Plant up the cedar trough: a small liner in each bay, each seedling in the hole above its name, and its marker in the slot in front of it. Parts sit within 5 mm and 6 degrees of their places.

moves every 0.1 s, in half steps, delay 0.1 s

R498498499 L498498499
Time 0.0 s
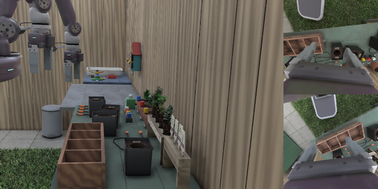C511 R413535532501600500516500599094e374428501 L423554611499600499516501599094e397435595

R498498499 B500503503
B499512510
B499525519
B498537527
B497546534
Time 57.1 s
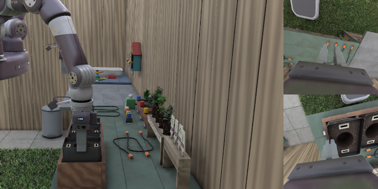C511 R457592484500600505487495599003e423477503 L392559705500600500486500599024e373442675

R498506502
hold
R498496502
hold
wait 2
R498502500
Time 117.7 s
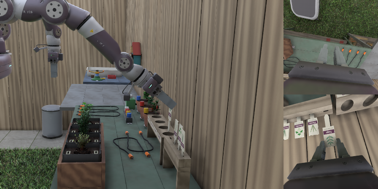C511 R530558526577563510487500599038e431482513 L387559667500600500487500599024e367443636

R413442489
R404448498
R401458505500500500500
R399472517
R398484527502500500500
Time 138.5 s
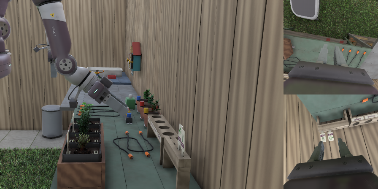C511 R493559496579561510488500599047e418460494 L387559667500600500487500599024e367444635

R602488503500498502500
R602500503
R595518502
R582532505
R560532504
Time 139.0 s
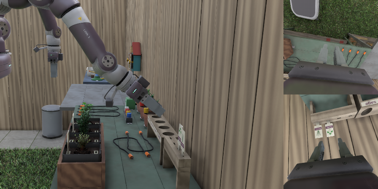C511 R523561498577563511486500599047e429475496 L387559667500600500487500599024e366444635

R538528503
R520518501
R508510499
hold
hold
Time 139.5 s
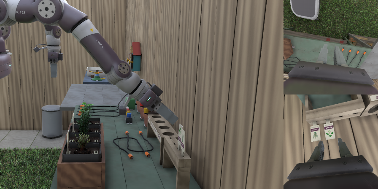C511 R529565498577562511486500599047e432483497 L387559667500600500487500599024e366444635

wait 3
R498498500
hold
hold
R504506499498502502500
R512516500
R522522503
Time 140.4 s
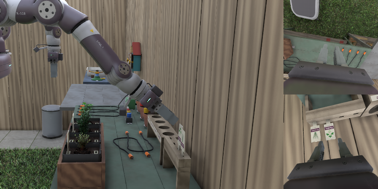C511 R530566498577563510487500599047e433484497 L387559667500600500487500599024e366444635

R526522503
R526518503
R520514501500500498500
R512508500
R506502499
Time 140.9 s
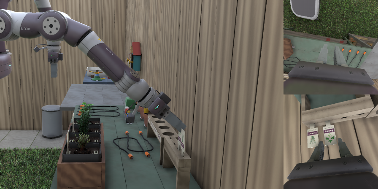C511 R536572499577564510487500599047e435496498 L387559667500600500487500599024e366444635

hold
hold
hold
R496498499500500500497
R496498499500500500496
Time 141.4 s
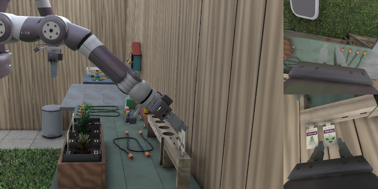C511 R537573499577563510487500599046e435498498 L387559667500600500487500599024e366444635

hold
R496498499500500500497
hold
R496498499500500500497
hold
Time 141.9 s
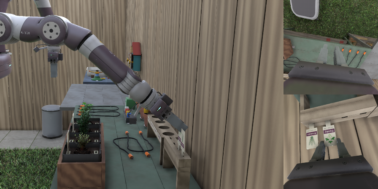C511 R537573499577563510487500599040e435498498 L387559667500600500487500599024e366444635

hold
hold
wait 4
R494498499
hold
hold
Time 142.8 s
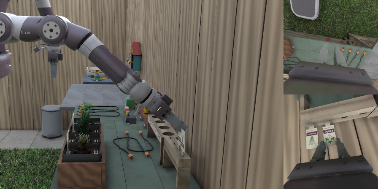C511 R537573499577564510487500599038e435498498 L387559667500600500487500599024e366444635

hold
R496482499
R498462500
R496444499
R490442499
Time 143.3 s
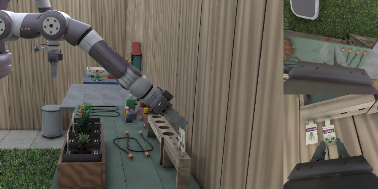C511 R537568499577563510487501599038e435495498 L387559667500600500487500599024e366444635

R478456497
R464474497
R447480501502500500500
R432480507
R416478525
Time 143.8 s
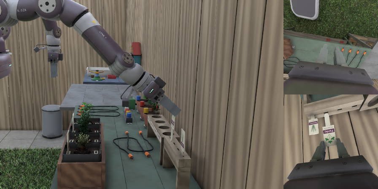C511 R530558499577563510487500599038e432479498 L387559667500600500487500599024e366444635

R407478546
R409480565500498500500
R416484576
R419486580
R421486581
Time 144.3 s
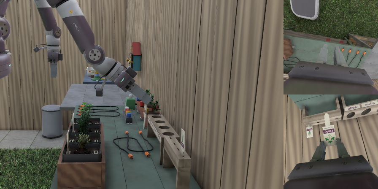C511 R507553514578562510487501599038e422462505 L387559667500600500487500599024e366444635

R421486581500500498500
R421484581
R421484583
R423484583
R421486581502498498500
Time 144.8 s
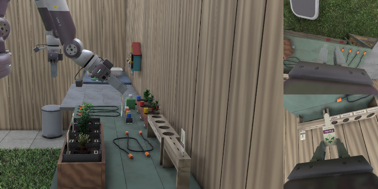C511 R486549536579561509488501599038e411452520 L387559667500600500487500599024e367444635

R421484581
R423484583
R421486583
R421484583500500498500
R421484581
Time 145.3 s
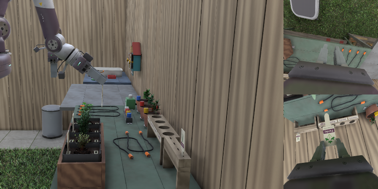C511 R465545558579560509488501599038e398447534 L387559667500600500487500599024e367444635

R421484581
R421486579502498498500
R423490567
R427496551
R441500535
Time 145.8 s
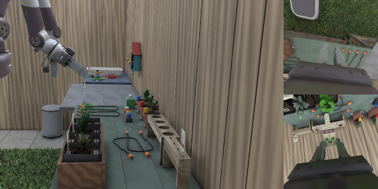C511 R444542577580559509488501599038e383445547 L387559667500600500487500599024e367444635

R457504521
R464522513
R468544512
R483566508
R498584502
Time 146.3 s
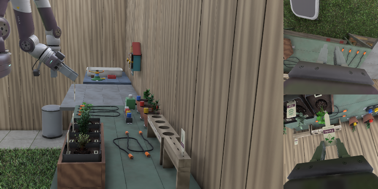C511 R434551583580559509488501599038e377452556 L387559667500600500487500599024e367444635

R504576499
R502556496
R501534496
R500516498
hold
